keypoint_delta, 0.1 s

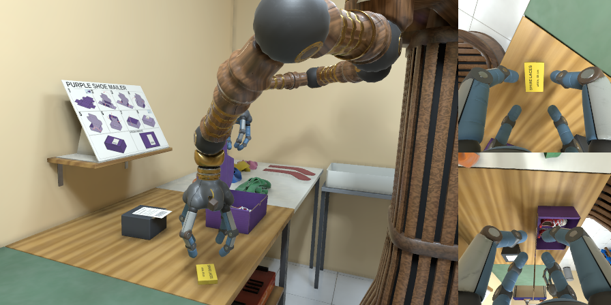R 24 201 1480, -13 93 -35, 44 -26 -86, 46, tips 0 -33 179, 33 0 179, 0 32 179, -32 0 179. L -47 382 848, 0 100 0, -59 0 -81, 85, tips 0 53 179, 53 0 179, 0 -52 179, -53 0 178. Base. Camera 471, 1 16 99, 100 -3 0

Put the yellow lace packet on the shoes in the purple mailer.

R500500500502499496498501504t500500500i500500500m500500500r500500500 L500507500498501496503501503t500502499i503500500m500497500r497500500 B500500500
